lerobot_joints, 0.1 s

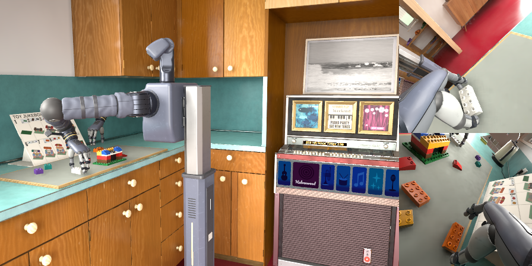R joints 85 23 -95 32 131 -82 -92, 661 -202 68, 0 0 -100, -11 99 0, 85, tips 15 -3 124, 24 97 126, 6 97 125, -10 40 66, -22 39 60. L joints 88 50 -106 105 111 -99 -134, 377 264 33, -1 0 -100, 99 -13 -1, 70, tips 15 -6 125, 23 -96 127, 6 -86 125, -10 -40 66, -22 -39 60. Torso joints 743. Base. Camera -809 1490 413, 42 -90 -13, -91 -42 -1
{"right_j1.pos": 84.9, "right_j2.pos": 22.6, "right_j3.pos": -95.2, "right_j4.pos": 31.8, "right_j5.pos": 130.9, "right_j6.pos": -82.1, "right_j7.pos": -92.2, "right_grip.pos": 88, "right_thumb_x.pos": 15.0, "right_thumb_y.pos": -3.2, "right_thumb_z.pos": 124.4, "right_index_x.pos": 23.5, "right_index_y.pos": 96.6, "right_index_z.pos": 125.5, "right_middle_x.pos": 6.2, "right_middle_y.pos": 96.9, "right_middle_z.pos": 125.3, "right_ring_x.pos": -9.9, "right_ring_y.pos": 40.2, "right_ring_z.pos": 66.5, "right_little_x.pos": -21.6, "right_little_y.pos": 39.4, "right_little_z.pos": 60.0, "left_j1.pos": 88.0, "left_j2.pos": 50.3, "left_j3.pos": -106.3, "left_j4.pos": 104.6, "left_j5.pos": 111.1, "left_j6.pos": -99.3, "left_j7.pos": -134.2, "left_grip.pos": 73, "left_thumb_x.pos": 15.2, "left_thumb_y.pos": -6.1, "left_thumb_z.pos": 124.6, "left_index_x.pos": 23.5, "left_index_y.pos": -96.4, "left_index_z.pos": 127.1, "left_middle_x.pos": 6.1, "left_middle_y.pos": -86.3, "left_middle_z.pos": 125.4, "left_ring_x.pos": -9.9, "left_ring_y.pos": -40.3, "left_ring_z.pos": 65.7, "left_little_x.pos": -21.7, "left_little_y.pos": -39.0, "left_little_z.pos": 59.9, "t1.pos": 743.1, "forward.pos": 0.0, "left.pos": 0.0, "turn_left.pos": 0.0}

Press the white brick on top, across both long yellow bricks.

{"right_j1.pos": 85.0, "right_j2.pos": 22.6, "right_j3.pos": -95.2, "right_j4.pos": 31.8, "right_j5.pos": 130.9, "right_j6.pos": -82.0, "right_j7.pos": -92.2, "right_grip.pos": 88, "right_thumb_x.pos": 15.1, "right_thumb_y.pos": -2.8, "right_thumb_z.pos": 124.1, "right_index_x.pos": 23.5, "right_index_y.pos": 96.9, "right_index_z.pos": 124.9, "right_middle_x.pos": 6.2, "right_middle_y.pos": 96.3, "right_middle_z.pos": 125.3, "right_ring_x.pos": -9.9, "right_ring_y.pos": 40.3, "right_ring_z.pos": 65.9, "right_little_x.pos": -21.2, "right_little_y.pos": 39.5, "right_little_z.pos": 59.5, "left_j1.pos": 88.0, "left_j2.pos": 50.4, "left_j3.pos": -106.3, "left_j4.pos": 104.7, "left_j5.pos": 111.0, "left_j6.pos": -99.3, "left_j7.pos": -134.2, "left_grip.pos": 71, "left_thumb_x.pos": 15.2, "left_thumb_y.pos": -8.9, "left_thumb_z.pos": 124.6, "left_index_x.pos": 24.0, "left_index_y.pos": -104.3, "left_index_z.pos": 125.3, "left_middle_x.pos": 6.1, "left_middle_y.pos": -81.2, "left_middle_z.pos": 125.4, "left_ring_x.pos": -9.9, "left_ring_y.pos": -40.4, "left_ring_z.pos": 65.5, "left_little_x.pos": -21.5, "left_little_y.pos": -39.0, "left_little_z.pos": 60.0, "t1.pos": 743.1, "forward.pos": 0.0, "left.pos": 0.0, "turn_left.pos": 0.0}
